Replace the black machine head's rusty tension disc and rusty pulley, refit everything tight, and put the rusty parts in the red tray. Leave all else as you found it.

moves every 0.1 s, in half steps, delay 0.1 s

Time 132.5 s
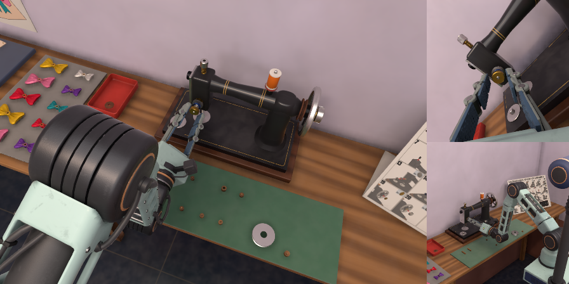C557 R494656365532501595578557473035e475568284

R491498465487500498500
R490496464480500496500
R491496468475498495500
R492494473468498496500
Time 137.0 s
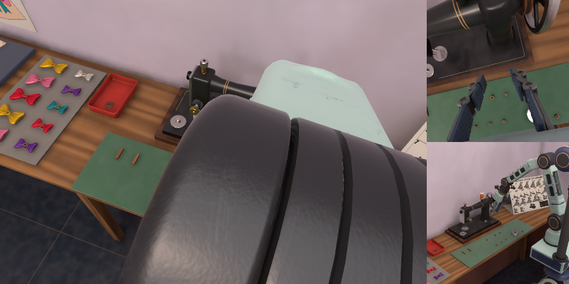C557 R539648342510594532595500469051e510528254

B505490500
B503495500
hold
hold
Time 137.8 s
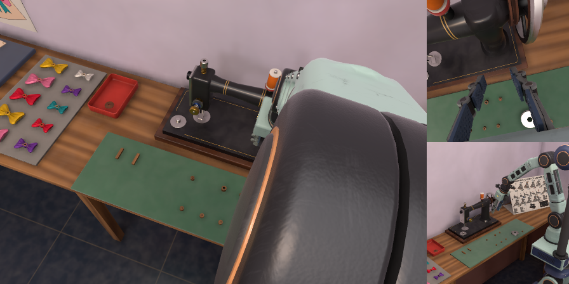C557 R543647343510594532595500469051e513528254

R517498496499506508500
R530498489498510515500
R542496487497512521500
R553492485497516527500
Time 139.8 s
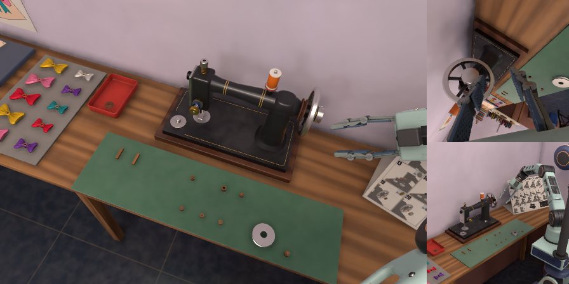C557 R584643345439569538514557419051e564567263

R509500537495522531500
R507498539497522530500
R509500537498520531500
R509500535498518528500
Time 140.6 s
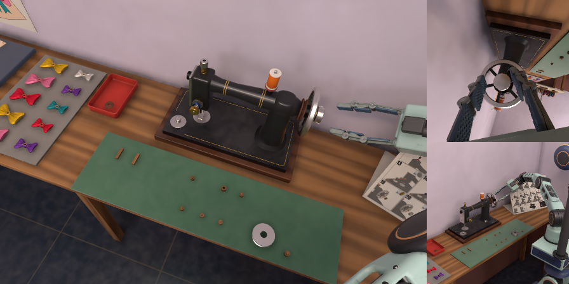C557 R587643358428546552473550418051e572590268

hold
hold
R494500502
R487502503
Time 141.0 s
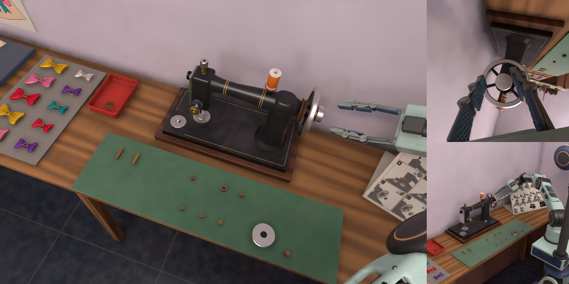C557 R587643358428546552472550418051e571589267

R477504504
R471504504
R468502506
R468504506
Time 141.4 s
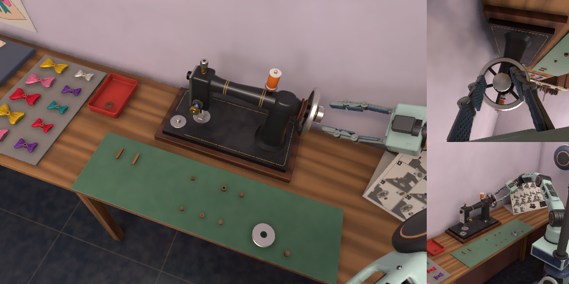C557 R581644359428546552472550418051e570583267

R476504505
R484502503
R493500501
hold
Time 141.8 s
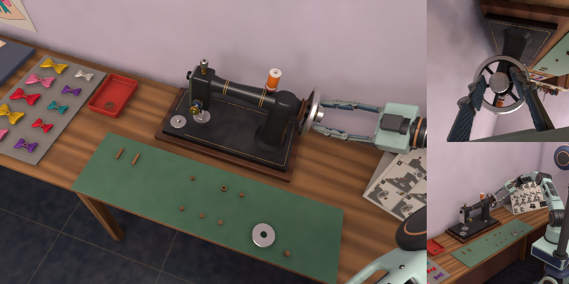C557 R577644360428546552472550418051e569580267

hold
R500500500500500500460
R500500500500500500460
R500500500500500500460
R500500500500500500460
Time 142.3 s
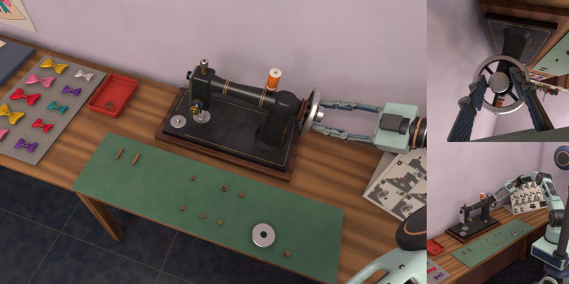C557 R577644360428546552473550418040e569580267

R500500500500500500490
R500500500500500500490
R500500500507500496490
R500500500520502493500
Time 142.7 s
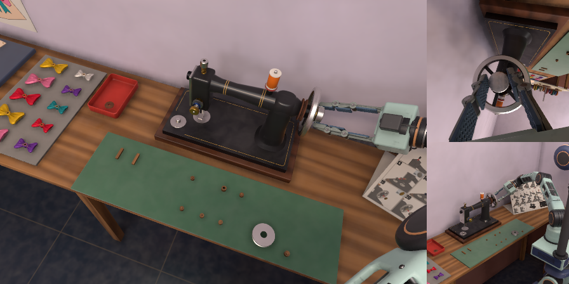C557 R577644360428546552473551418039e569579266

R500500500530500489500
R500500500533500490500
R500498497533500490500
R499496496535498488500
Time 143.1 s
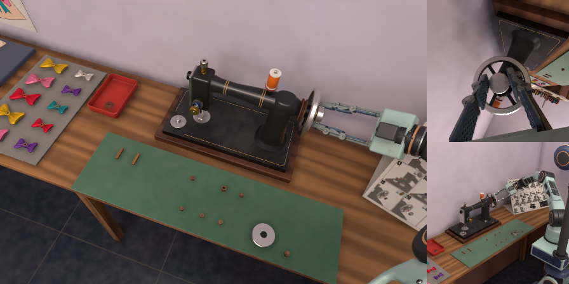C557 R578645361432539562476569431039e571576260

R499498496535498488500
R500498497535498491500
R500500497527498492515
R500500497514500495506
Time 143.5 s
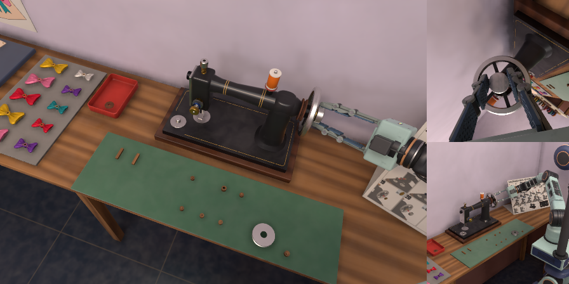C557 R577644360434528570483585450038e574578255

hold
hold
hold
hold
R490488482498498501500
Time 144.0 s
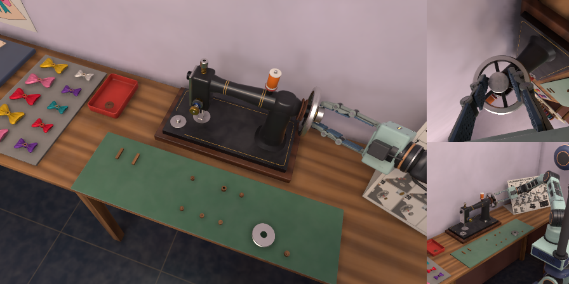C557 R577644360435526571484587453044e574578255

R482478468
R489474478
R500484506
R512508538
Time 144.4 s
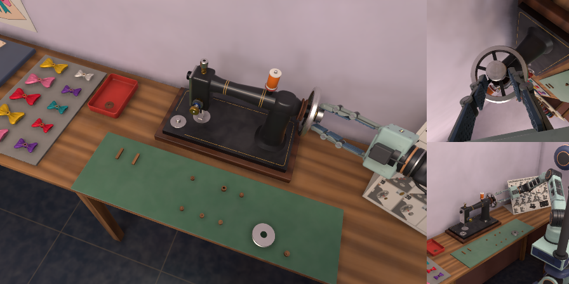C557 R575640356434527571484587453045e573573252

R519528558
R513534542
R500526503
R487502461
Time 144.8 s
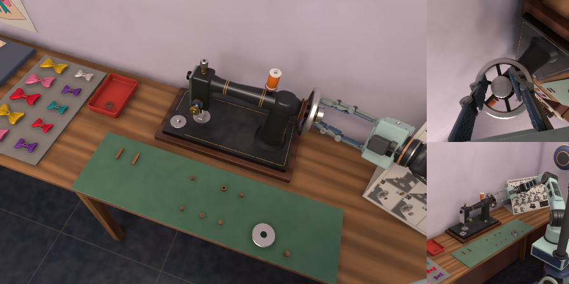C557 R577646363434527570484586452044e575581257

R484476445
R490470461
R502476499
R514500538
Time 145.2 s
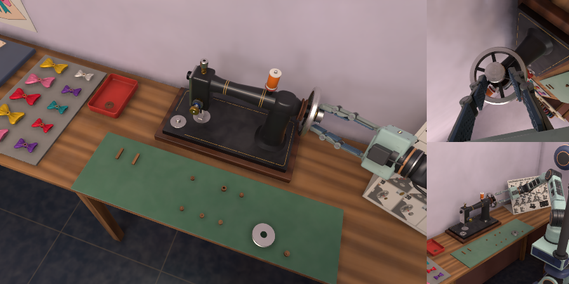C557 R575641356435526571483587453044e573573252

R517526556
R513532539
R498526501
R487502461
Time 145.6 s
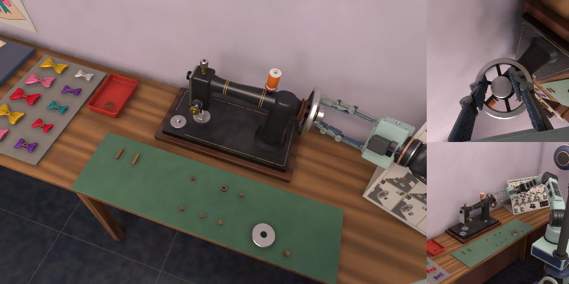C557 R578646363434527570484586452044e575581257

R483474444
R489470460
R502476499
R513500539
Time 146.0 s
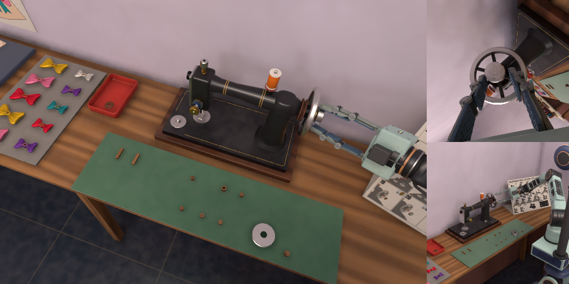C557 R575641356435526571483587453044e573573252

R516526555500498500500
R512532538
R498526501
R487502461
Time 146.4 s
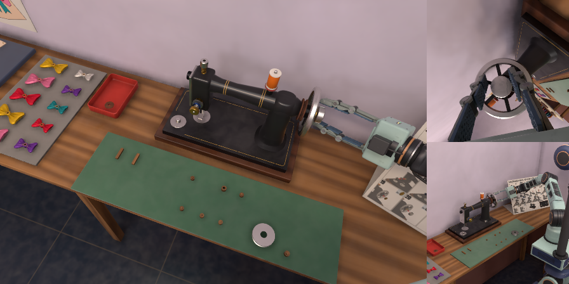C557 R578646363433527570485586452044e575581257

R483474444
R490470461
R502476499
R513498536
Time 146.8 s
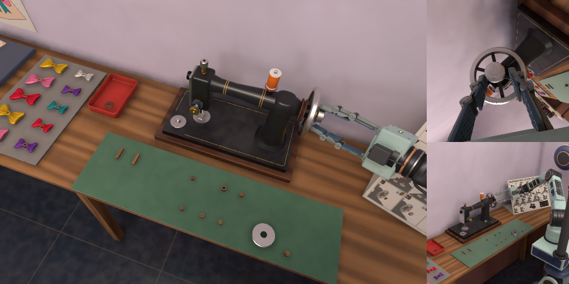C557 R575641356434526571484587453044e573573252

R516524555
R511532540
R500526503
R487502461
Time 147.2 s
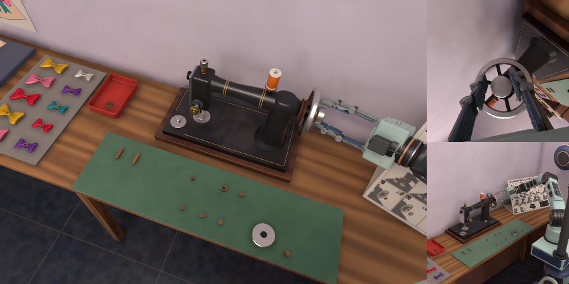C557 R578646363433527570484586452044e575581257

R483476444
R490470461
R502476499
R513498536
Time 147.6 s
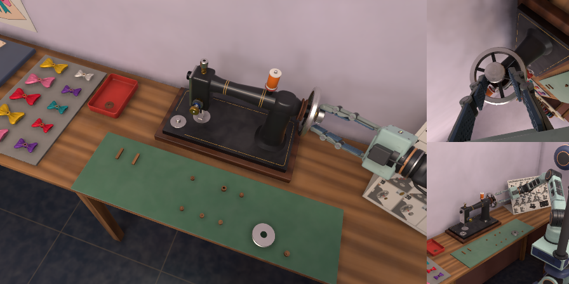C557 R576641356434526571484587453044e574573252

R516524555
R511532540
R498526501
R487502461
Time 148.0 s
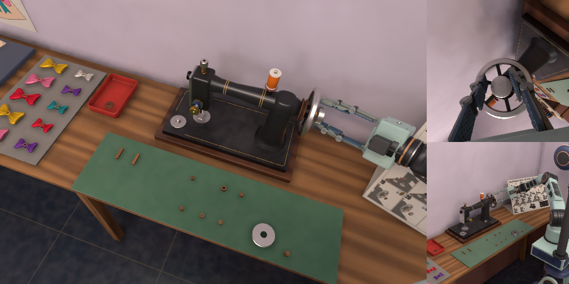C557 R578646363433527570484586452044e575581257

R484476442
R490470461
R503476497
R514498538
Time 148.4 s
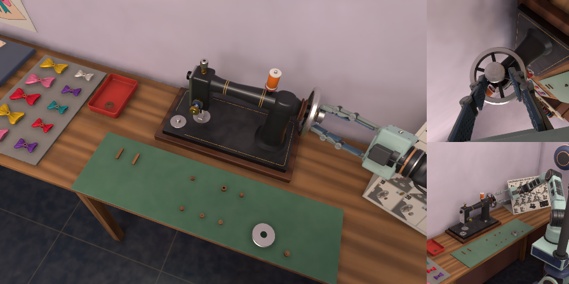C557 R576641356434526571484587453044e574573252

R516524555
R512532538
R500526503
R487502461
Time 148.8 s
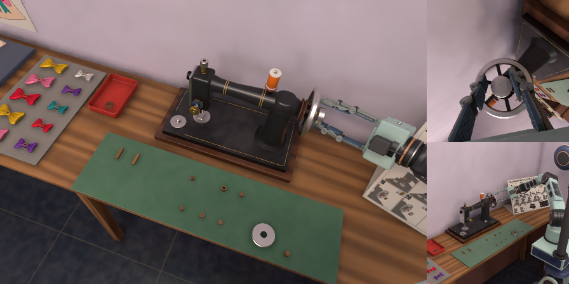C557 R578646363433527570484586452044e575582257

R483476444
R488470462
R499474496
R508492525
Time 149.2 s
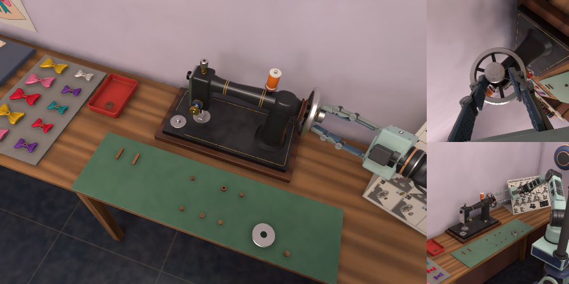C557 R576641356434526571484587453044e574573251

R512510535
R508514527
R502512509
R497506497
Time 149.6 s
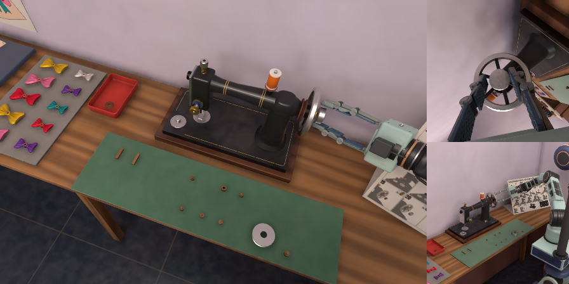C557 R577643360434527570485586452045e574578255

hold
hold
hold
R502510496
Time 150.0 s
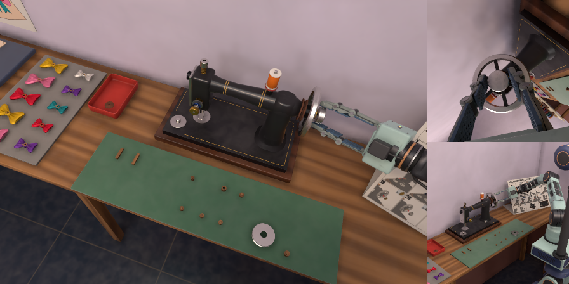C557 R577644360434526570484587452044e574578255

R499514490
R493502477
R490488464
R493480474
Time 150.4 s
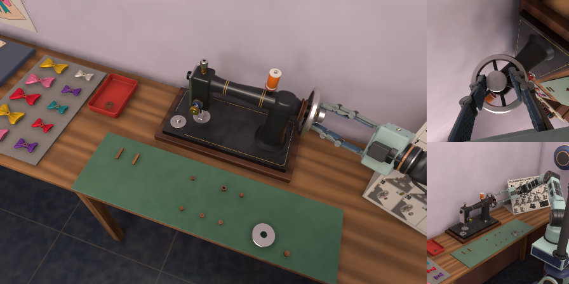C557 R576644357434526571483587453046e574575252

R503480503
R513500539
R516526555
R510532539
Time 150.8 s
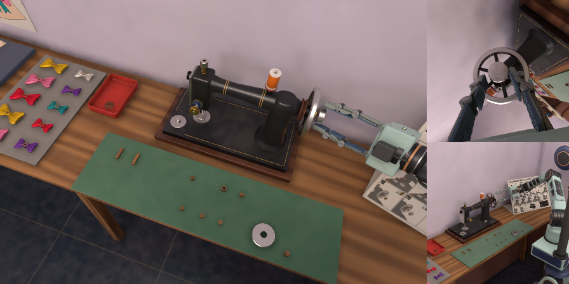C557 R577643360434527570485586452046e574580256

R498528504
R493512480
R493496474
R496492480
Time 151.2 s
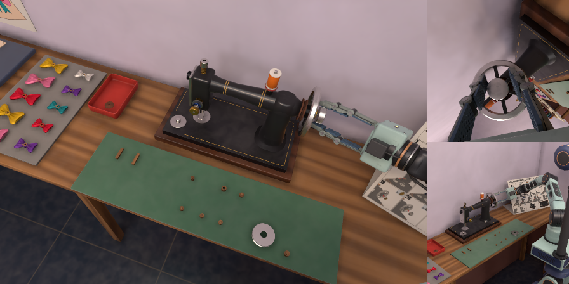C557 R577646361434526571484587453046e575580255

R499492493
R503494500
hold
hold
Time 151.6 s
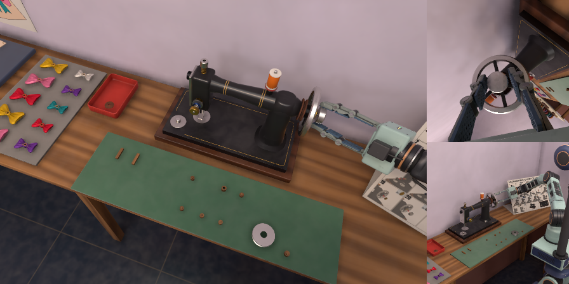C557 R577644360434526570484586452044e575578255

R498500501
hold
hold
R499508496
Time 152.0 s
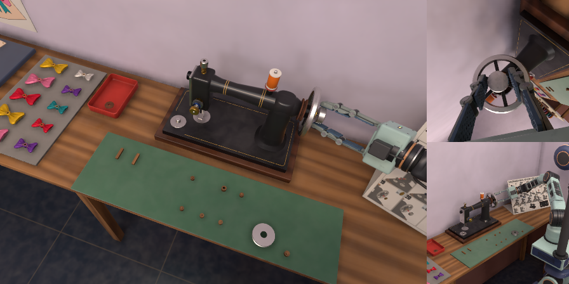C557 R577644360434526570484587452044e575578255

R495512491500502500500
R493502480
R489490470
R493480480
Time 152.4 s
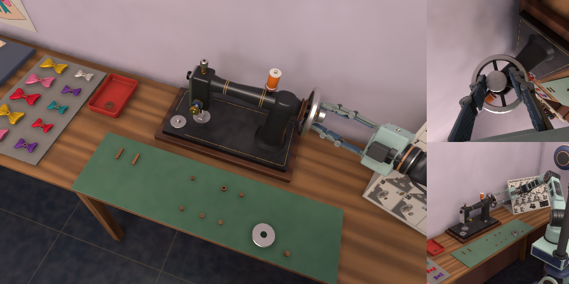C557 R576644358435526572483587453046e574575252

R501478504
R508490525
R509508532
R507512523
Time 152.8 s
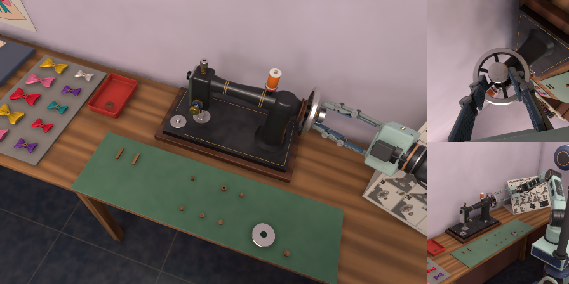C557 R577642358434527570484586452046e574576254

R501510507500500500500
R500506500488502505503
R499504498474502510500
R502500499467500510500
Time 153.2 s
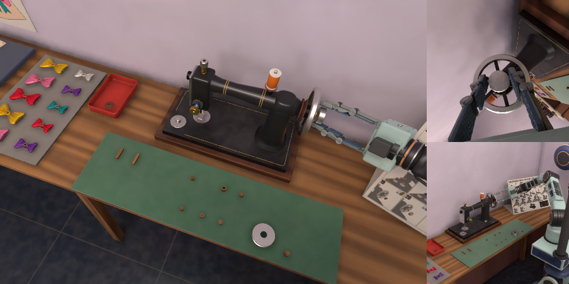C557 R577644360434530569482582446048e573577257

R504500499467498510500
R507500499467500510500
R507500499467500510500
R503500500467500510500
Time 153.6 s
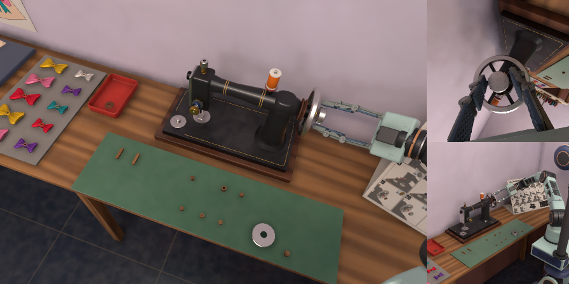C557 R578644360431541560475564427048e570578263

R500502500470500511500
R500500500481500506500
hold
hold
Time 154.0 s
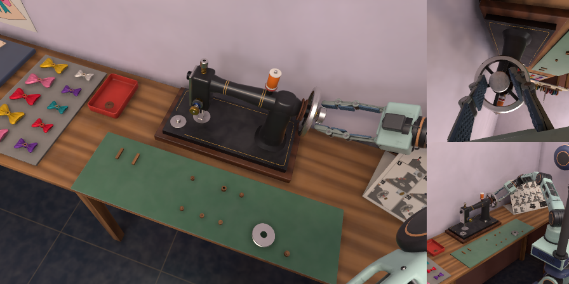C557 R579644360428547552472548417048e569581267

R500502500500500500460
R500500500500500500460
R499500498500500500460
R498498501501500502460
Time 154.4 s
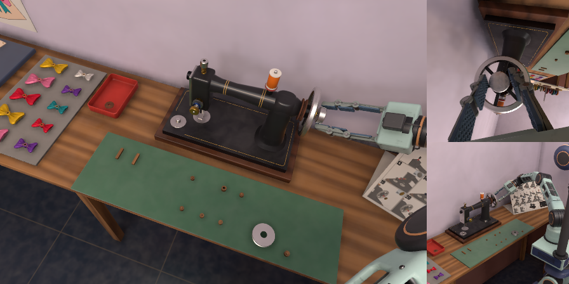C557 R579644360428547551472548417040e569581267

hold
hold
R500498500504500499500
R500498500516500494500
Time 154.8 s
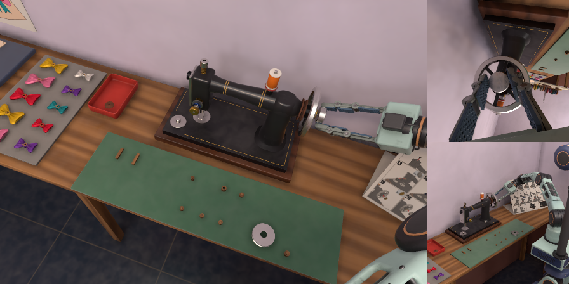C557 R579644360428547551472548417039e569581267

R503498500529500491500
R504500499533500490500
R504500499536500490500
R503498497535500488500
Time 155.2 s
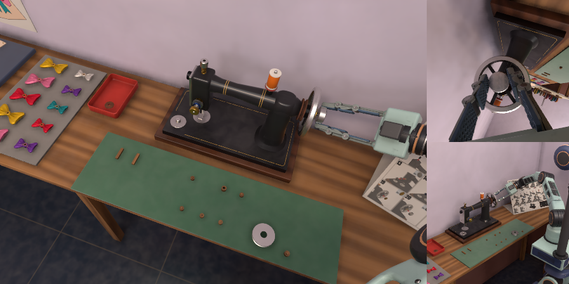C557 R579644360431540561476567430039e572578260

R502500499535500488500
R502500499536500487500
R502502499536500490500
R499500498536500490500
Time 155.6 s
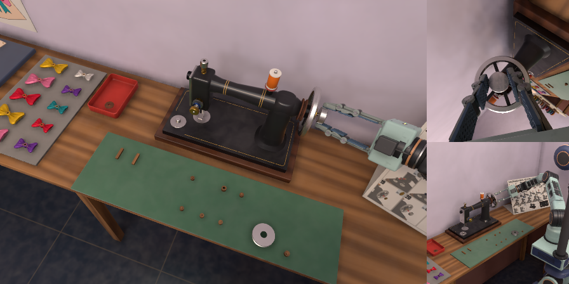C557 R579644360434528570484586451039e575579254

R500500500535500488500
R502500499535500488500
R502500499536500490500
R502502499536500490500
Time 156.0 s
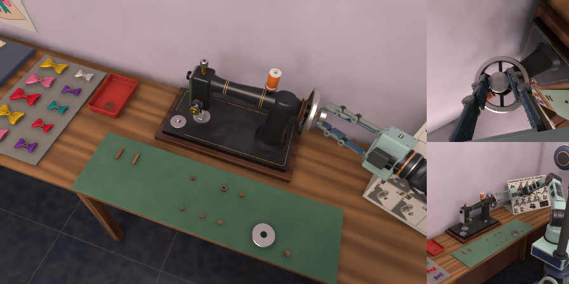C557 R579644359436514576492597476039e579585250

R499500498533500490500
R500500500520502493500
R500500500
hold
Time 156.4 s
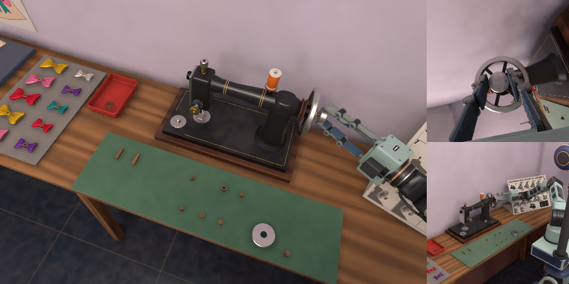C557 R579644359437503578498600495039e581590248

hold
R506500498
R513500494500498500500
R519502489500498497500
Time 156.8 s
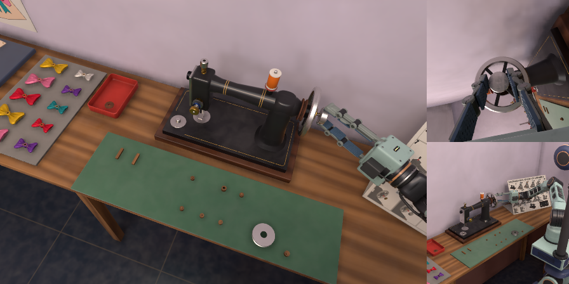C557 R581644359437503577499600495039e581591248

R520504483501496492500
R516504473502494485500
R511506467503492479500
R501510462500490473500
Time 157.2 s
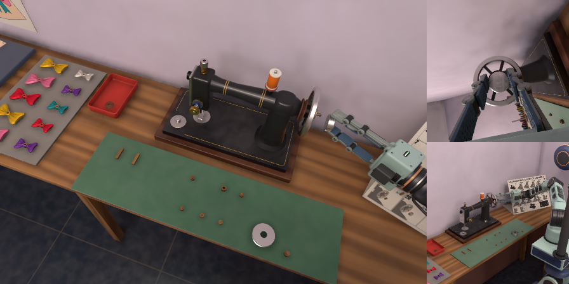C557 R584645353434509575510599496039e582590246

R493512458501488467500
R489512457502488466500
R489512457502488466500
R489512457501486467500
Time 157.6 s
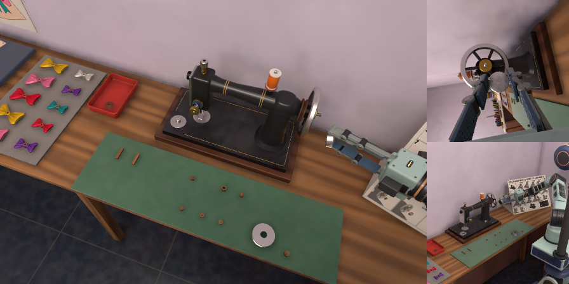C557 R582648344433525569535594499039e580580243

R489512457501486467500
R487514458502486466500
R484514458501488465500
R476516463501488465500
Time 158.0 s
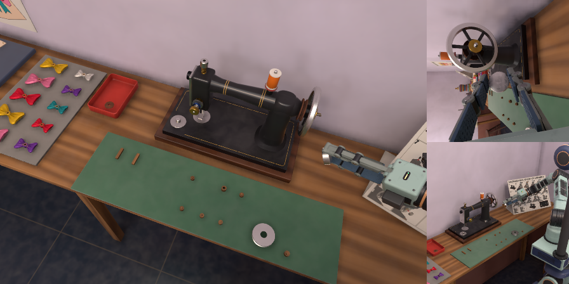C557 R579651334435542563557582505039e576569239

R467520468501486465500
R456524474501486467500
R446526478501486467500
R440528480501488465500
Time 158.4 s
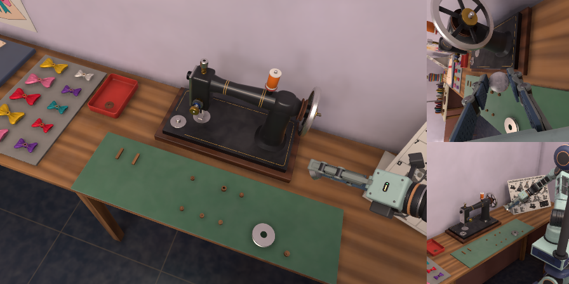C557 R570657329442557558576564512039e569558237

R438530480501488465500
R438528480501486467500
R437528483501486467500
R439528484501488467500
